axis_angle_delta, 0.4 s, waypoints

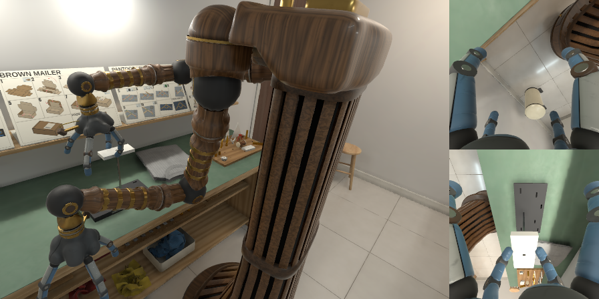R 578 274 281, -2 -17 -99, 59 -80 13, 171, tips 0 -142 158, 140 0 161, 2 49 180, -49 -2 180. L 305 550 67, 0 0 -100, 0 -100 0, 195, tips 0 110 179, 110 0 179, 0 -110 179, -110 0 179. Base. Camera -283 774 791, 47 -76 -45, -82 -56 10

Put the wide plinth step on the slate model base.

right position: 0.0 -0.1 -14.6; gripper: 15.7; thumb: 0.0 -0.1 0.0; index: 0.0 0.0 0.0; middle: -0.6 -0.8 -0.2; ring: 0.8 0.6 -0.2
left position: 0.0 0.0 0.0; rotation: 0.97 0.20 -0.12 0.1
base: 0.0 0.0 0.0
